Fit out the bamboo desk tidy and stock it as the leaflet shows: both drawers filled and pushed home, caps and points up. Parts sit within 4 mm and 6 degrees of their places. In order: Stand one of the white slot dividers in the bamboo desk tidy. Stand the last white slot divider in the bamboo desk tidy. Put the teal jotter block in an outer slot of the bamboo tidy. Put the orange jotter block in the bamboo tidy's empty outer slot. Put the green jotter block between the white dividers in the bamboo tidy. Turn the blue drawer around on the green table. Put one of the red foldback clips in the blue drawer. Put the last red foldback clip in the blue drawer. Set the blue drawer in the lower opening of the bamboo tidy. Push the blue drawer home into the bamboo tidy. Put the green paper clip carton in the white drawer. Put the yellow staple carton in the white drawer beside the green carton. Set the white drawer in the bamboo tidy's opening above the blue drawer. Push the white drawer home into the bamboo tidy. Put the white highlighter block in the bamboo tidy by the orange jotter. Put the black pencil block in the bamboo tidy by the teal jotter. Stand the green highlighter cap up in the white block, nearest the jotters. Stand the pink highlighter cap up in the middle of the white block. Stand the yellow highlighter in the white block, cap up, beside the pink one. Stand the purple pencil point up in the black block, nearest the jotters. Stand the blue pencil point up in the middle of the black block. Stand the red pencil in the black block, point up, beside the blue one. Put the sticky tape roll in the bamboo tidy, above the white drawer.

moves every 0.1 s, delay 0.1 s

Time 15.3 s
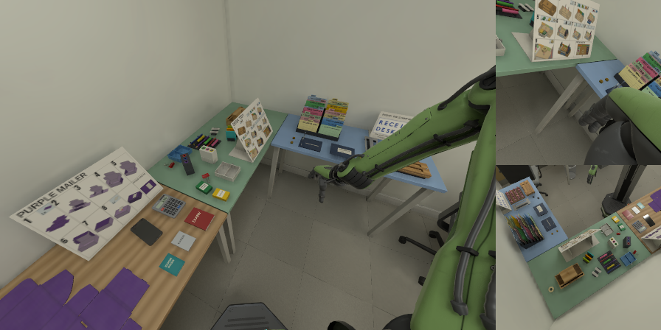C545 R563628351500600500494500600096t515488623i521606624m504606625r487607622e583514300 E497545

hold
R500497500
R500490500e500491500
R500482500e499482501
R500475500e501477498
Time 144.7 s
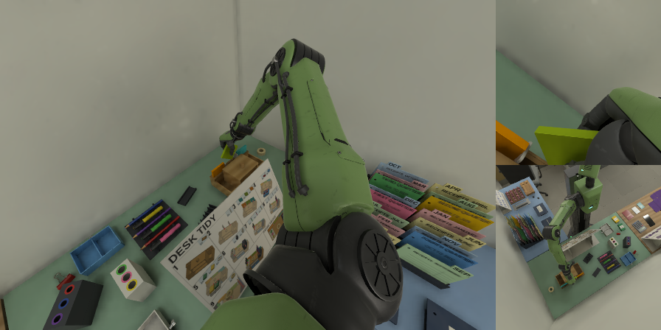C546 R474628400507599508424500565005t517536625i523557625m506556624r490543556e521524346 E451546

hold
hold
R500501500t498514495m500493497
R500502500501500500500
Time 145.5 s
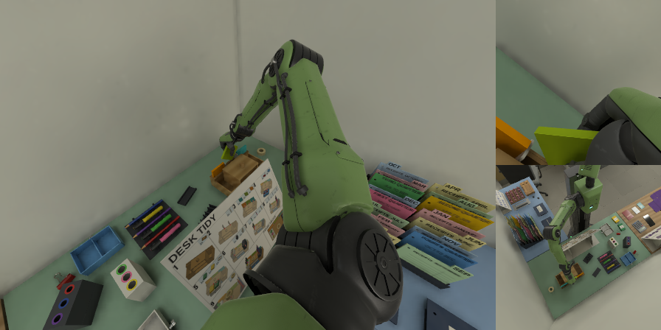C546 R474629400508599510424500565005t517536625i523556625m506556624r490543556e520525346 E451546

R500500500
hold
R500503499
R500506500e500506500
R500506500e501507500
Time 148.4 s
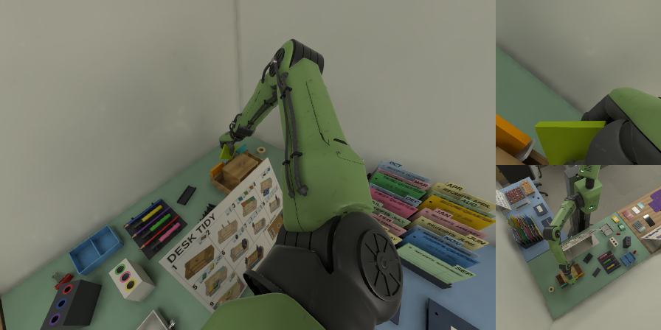C546 R474629400507599510424499565005t518536625i524558625m506555625r490543556e520526346 E451546

Rt499515495m500494497
R500501501
hold
hold
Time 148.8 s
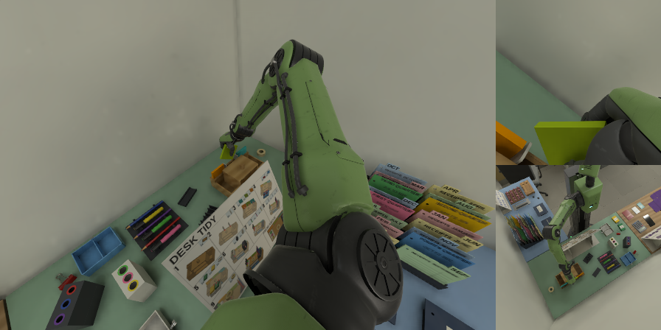C546 R474629400508599510424499565005t518536625i524557625m506555625r490543556e520525346 E451546

hold
R499495500e500496500
R500488500t500515495e500488500
R500480500e501481500
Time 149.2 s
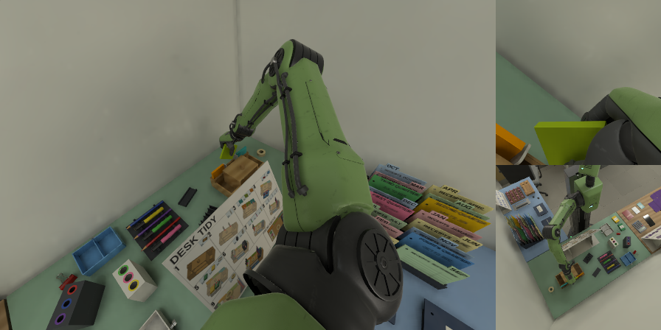C546 R474629400508599510424499565005t518536625i524557625m506555625r490543556e520525346 E451546

R500474499e504477500
R500473499e504476499
R500475499e503477500
R500477499e501478500
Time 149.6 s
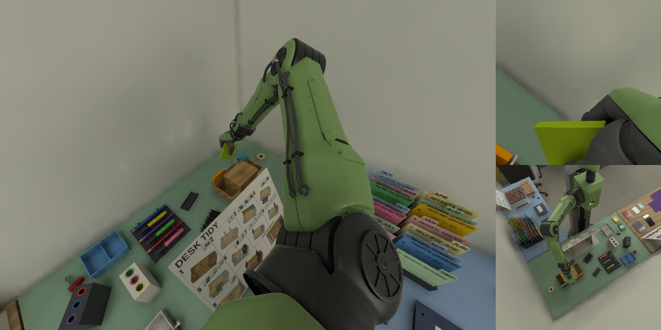C546 R474628400507599510424499565005t518536625i524557625m506555625r490543556e521526346 E451546

R500482499500501499500e497480501
R500490499t501515495e496487501
R500497500
hold
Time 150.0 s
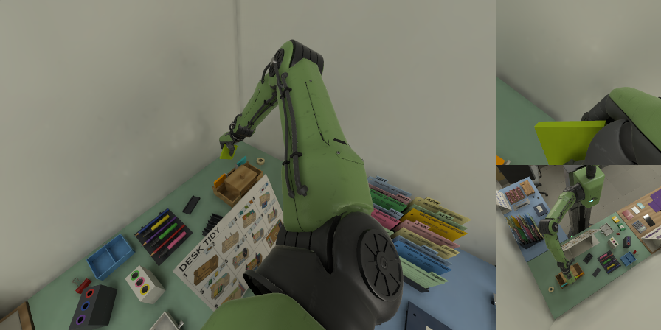C546 R474629400508599510424499565005t519536625i524558625m506555625r490543556e520525346 E451546

hold
hold
R499500499
R498508499503500498500
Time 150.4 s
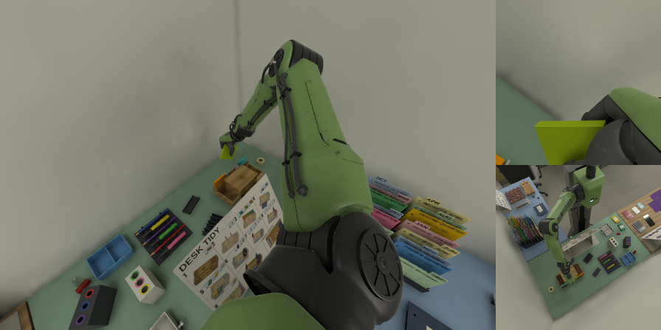C546 R474629400508599510424499565005t519536625i524558625m507555625r490543556e520525346 E451546

R498517500505501495500
R497521500506501495500
R496520499507501496500
R497512498504500497500
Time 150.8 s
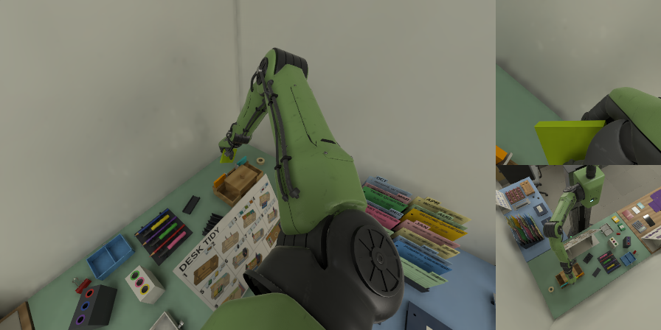C546 R473637400514598517425499566005t519536625i524558625m507555625r490543556e514528347 E451546

hold
hold
hold
Rt502515494m499493496
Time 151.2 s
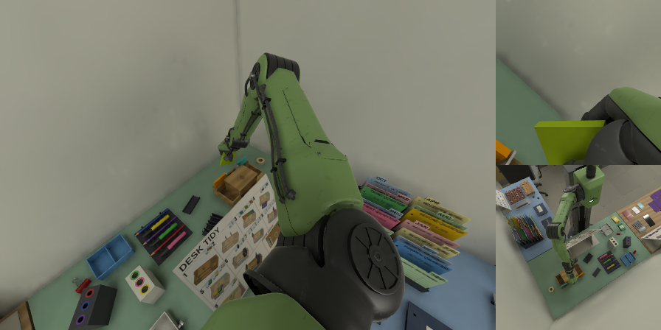C546 R472639400515597519425499566005t519536625i524558625m507555625r490543556e510530347 E451546

hold
R500502500
R500509500e500509500
R500517500e501517500
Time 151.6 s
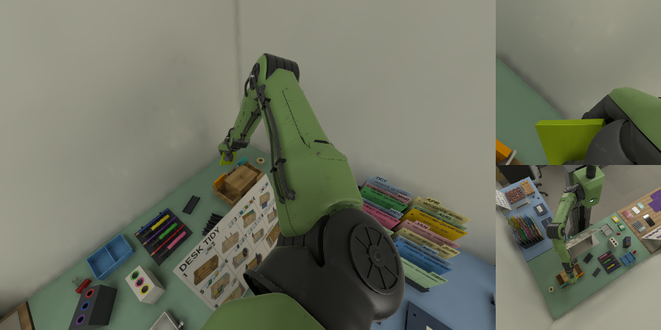C546 R473639400516597519425499566005t520536624i524558625m506554624r490543556e510530347 E451546

R500522500i498493498m500495498e501522500
R500520501e502521500
R500514500e501515500
Re501506500
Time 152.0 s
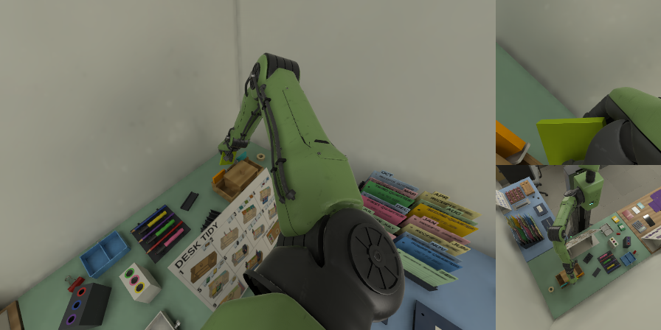C546 R473639400516597519425499566005t520537624i524558626m506554624r490543556e510529347 E451546

hold
hold
Rt500514495i499492497m499494497
hold
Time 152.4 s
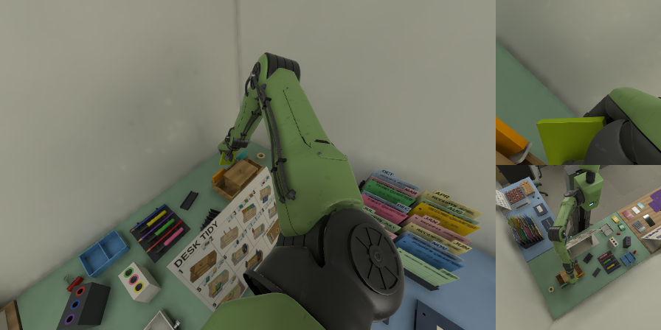C546 R473638400515597519425499566005t520537624i524558626m506554624r490543556e510530347 E451546

R500500500
R501500500
R502500501
hold
